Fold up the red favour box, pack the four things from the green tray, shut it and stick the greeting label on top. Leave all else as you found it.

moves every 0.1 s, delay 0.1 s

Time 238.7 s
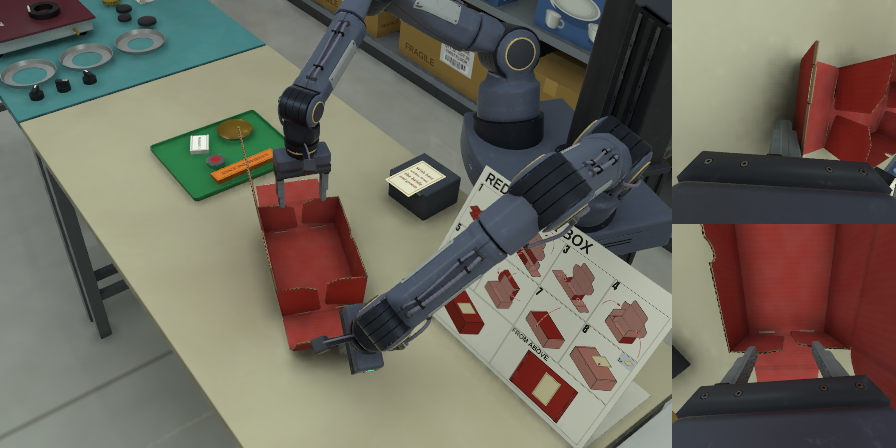C541 R489741542499600499404499472079e527650604 L509758459476586545482450585000e580655448

L498477510
L497475514501500500540
L496477517501500500540
L496480519501500500540
L496487516501500501540
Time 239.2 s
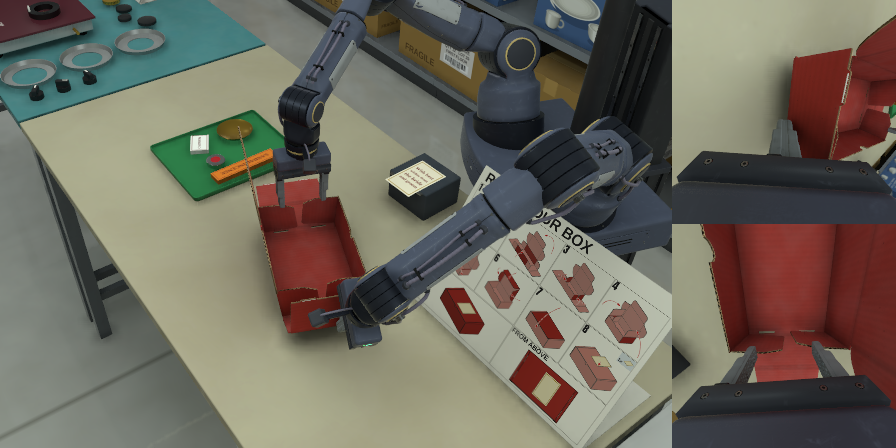C541 R489741542499600499404499472079e526650604 L508746464476586545482450585012e582646452

L497494512502500501500
L498498507
hold
hold
hold
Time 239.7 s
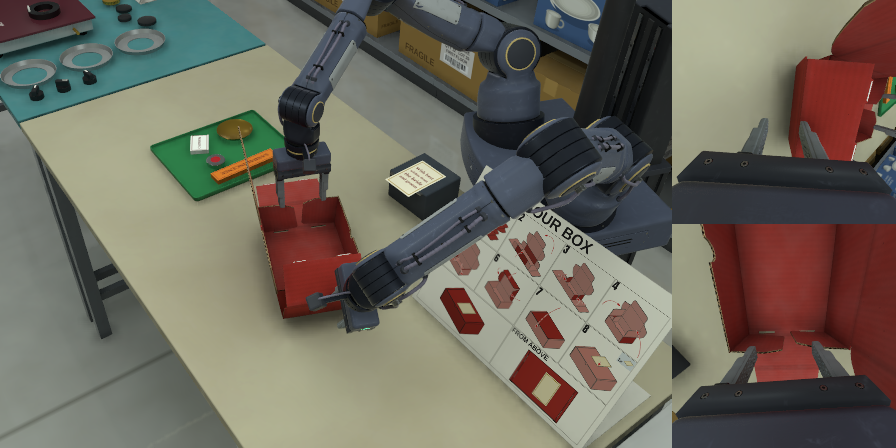C541 R489741542499600499404499472079e526650604 L507744468475585547482449584044e582645452

R501511503501500499487 L496497515502500500500
L493493528504500501500
R502511503 L492491532505500501500
L493491530505500501500
L495494528504500501500
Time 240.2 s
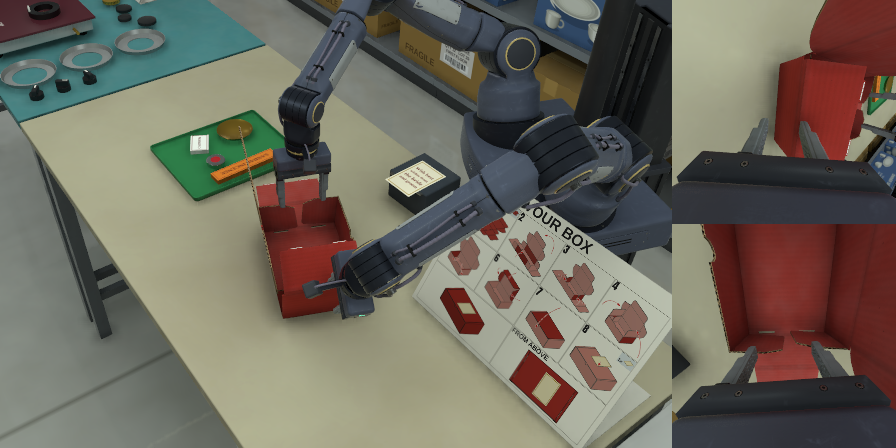C541 R489742543500600500404500472065e526650604 L505741479475582552483443580044e581644454

R501508503 L496498523499500501500
L494504515488499500500
L492508507477497500500
L490509503472496501500
L488509500470497502500
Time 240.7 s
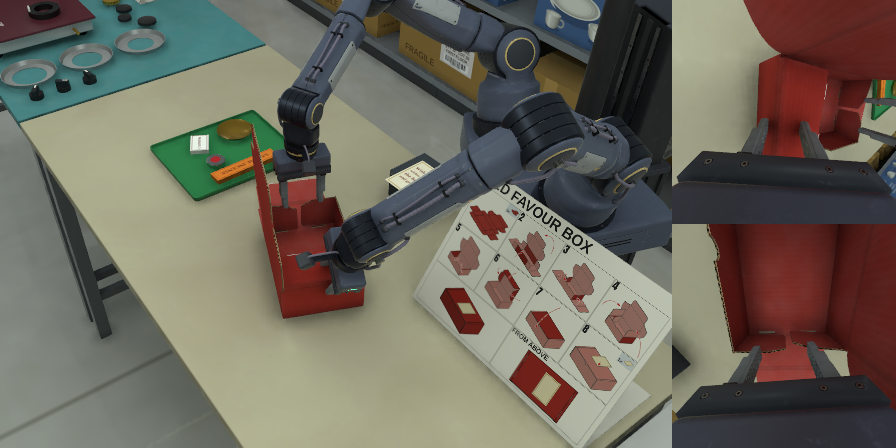C541 R489742543500600500404500472065e526650604 L501742487473590534481460590045e575636469

L487508498470498503500
L487508497472498504500
L488510496481499506500
L489513497491500508497
L491516496497500508509
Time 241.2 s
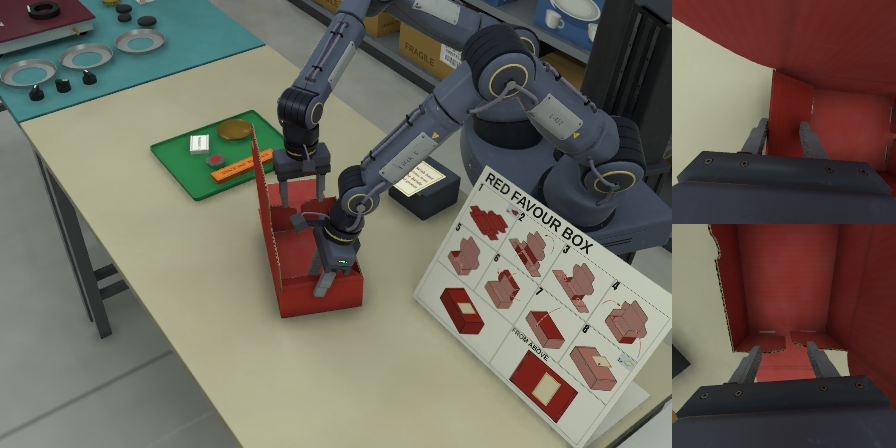C541 R489742543500600499404500472065e526650604 L495747486465593493480500598045e565633496

L494516496498499505500
L498513494499499503500
L501509492500500501466
L503507490
L503504491
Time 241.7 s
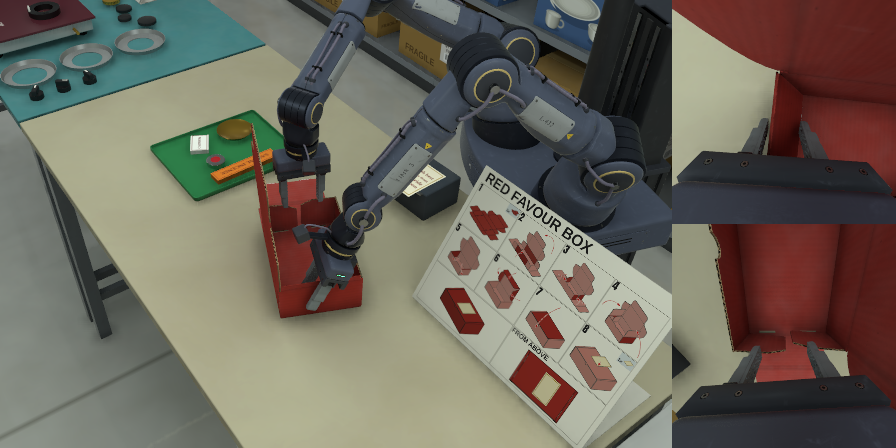C541 R489742543500600500404500472065e526650604 L493754484459591492479500598044e562637495

L502502494
L501501494
hold
hold
hold
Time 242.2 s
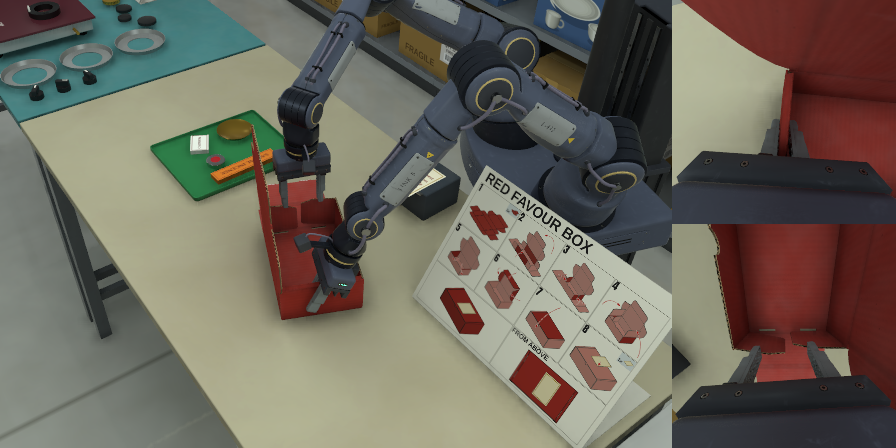C541 R489742543500600500404500472065e526650604 L494755481459591492479499598012e562638493

L500499501499500500496
hold
hold
hold
hold
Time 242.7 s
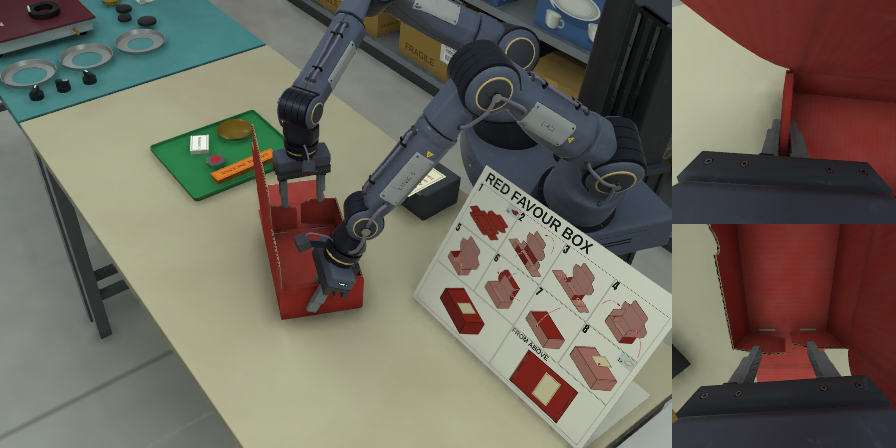C541 R489742543500600500404500472065e526650604 L494755481459591491480500598010e562637493

hold
hold
hold
hold
hold
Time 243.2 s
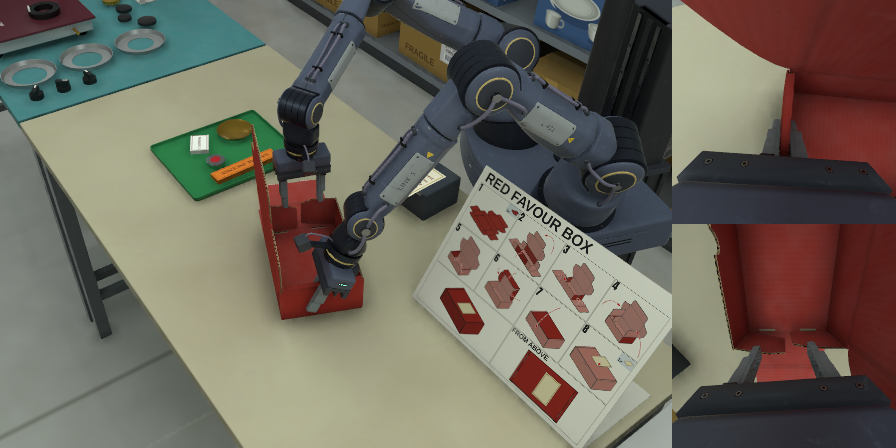C541 R489742543500600500404500472065e526650604 L494755481459591491480500598009e562637493

hold
hold
L499499503500499501500
hold
L499501502
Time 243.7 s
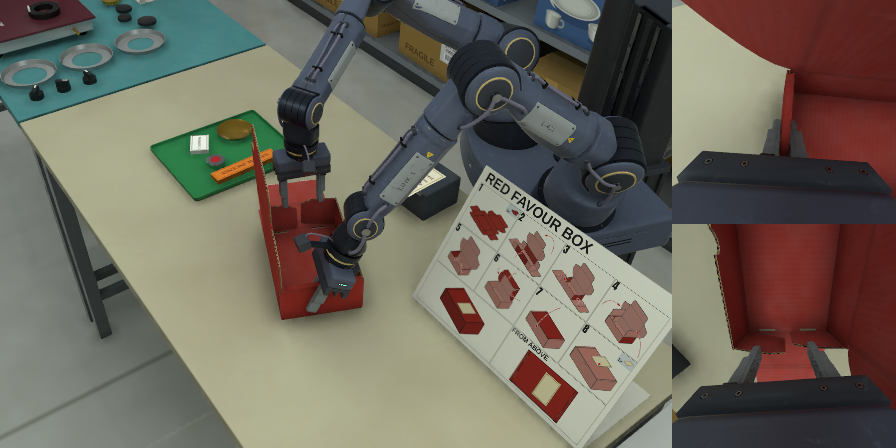C541 R489742543500600500404500472065e526650604 L494755481459591491480500598009e562637493

L498504500500500500500
L498507500
L498510500
L499511500
L500512501500500500500
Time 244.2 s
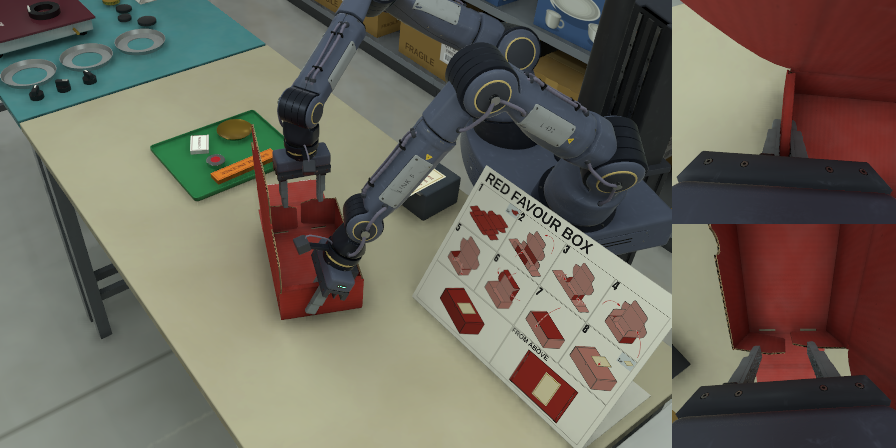C541 R489742543500600500404500472065e526650604 L493756481458590491480500598009e561639492

L500513501
L500515501
L500517501
L500518501500499500503
L500519500500499500497
